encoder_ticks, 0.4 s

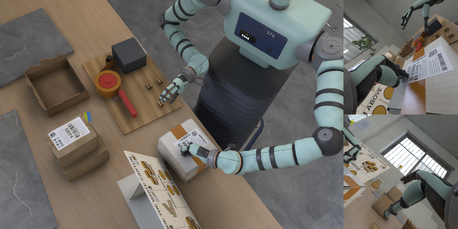R joints 8 36 -49 133 -42 -80 100, 419 -153 167, 83 -7 -56, 56 -5 83, 81, tips 12 -10 103, 17 88 105, 3 89 105. L joints 86 47 -103 85 8 22 61, 527 19 116, 9 -42 -90, -20 88 -43, 0, tips 12 -42 99, 22 -39 105, 3 -42 105. Torso joints 238. Base. Camera 998 182 1282, -42 -23 -88, -60 80 8
2141,2453,1487,3561,1573,1136,3182,81,12,-10,103,17,88,105,3,89,105,3025,2582,876,3019,2140,2301,2740,0,12,-42,99,22,-39,105,3,-42,105,238,0,0,2048

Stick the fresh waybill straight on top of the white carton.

2140,2454,1486,3563,1571,1135,3181,81,12,-10,103,17,90,105,3,89,105,3081,2658,864,3112,2157,2270,2779,51,6,0,104,24,-81,107,1,-81,108,238,0,0,2048
